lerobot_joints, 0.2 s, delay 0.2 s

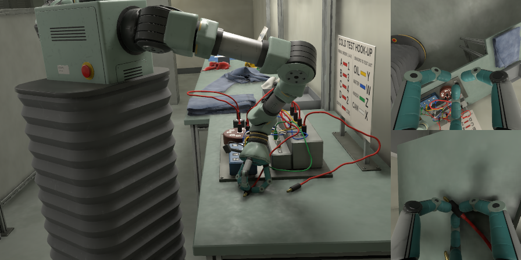R joints 65 56 -117 103 113 -87 66, 225 -355 7, -56 -7 -82, 82 10 -57, 17, tips 0 -18 131, 14 7 132, -14 7 133. L joints 105 57 -82 116 134 -123 -38, 474 292 411, 26 4 -97, 74 64 22, 22, tips 0 19 133, 16 -9 133, -17 -10 133. Torso joints 500. Base. Camera -751 -934 561, 75 59 -29, 60 -80 -8
{"right_j1.pos": 64.8, "right_j2.pos": 56.0, "right_j3.pos": -116.9, "right_j4.pos": 103.0, "right_j5.pos": 113.0, "right_j6.pos": -86.7, "right_j7.pos": 66.2, "right_grip.pos": 12, "right_thumb_x.pos": 0.0, "right_thumb_y.pos": -17.7, "right_thumb_z.pos": 131.3, "right_index_x.pos": 14.4, "right_index_y.pos": 7.0, "right_index_z.pos": 132.3, "right_middle_x.pos": -13.9, "right_middle_y.pos": 6.8, "right_middle_z.pos": 132.5, "left_j1.pos": 104.7, "left_j2.pos": 56.5, "left_j3.pos": -82.4, "left_j4.pos": 116.2, "left_j5.pos": 134.2, "left_j6.pos": -122.6, "left_j7.pos": -38.3, "left_grip.pos": 16, "left_thumb_x.pos": 0.0, "left_thumb_y.pos": 19.2, "left_thumb_z.pos": 132.8, "left_index_x.pos": 16.3, "left_index_y.pos": -9.1, "left_index_z.pos": 132.8, "left_middle_x.pos": -16.8, "left_middle_y.pos": -9.7, "left_middle_z.pos": 132.8, "t1.pos": 499.6, "forward.pos": 0.0, "left.pos": 0.0, "turn_left.pos": 0.0}

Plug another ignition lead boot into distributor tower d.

{"right_j1.pos": 66.0, "right_j2.pos": 56.8, "right_j3.pos": -117.2, "right_j4.pos": 104.7, "right_j5.pos": 113.6, "right_j6.pos": -87.6, "right_j7.pos": 67.2, "right_grip.pos": 0, "right_thumb_x.pos": 0.0, "right_thumb_y.pos": -14.7, "right_thumb_z.pos": 130.7, "right_index_x.pos": 9.5, "right_index_y.pos": 6.3, "right_index_z.pos": 130.0, "right_middle_x.pos": -10.1, "right_middle_y.pos": 6.2, "right_middle_z.pos": 130.2, "left_j1.pos": 104.7, "left_j2.pos": 56.5, "left_j3.pos": -82.4, "left_j4.pos": 116.1, "left_j5.pos": 134.2, "left_j6.pos": -122.6, "left_j7.pos": -38.4, "left_grip.pos": 16, "left_thumb_x.pos": 0.0, "left_thumb_y.pos": 19.2, "left_thumb_z.pos": 132.8, "left_index_x.pos": 16.6, "left_index_y.pos": -9.2, "left_index_z.pos": 132.9, "left_middle_x.pos": -16.7, "left_middle_y.pos": -9.7, "left_middle_z.pos": 132.8, "t1.pos": 499.4, "forward.pos": 0.0, "left.pos": 0.0, "turn_left.pos": 0.0}
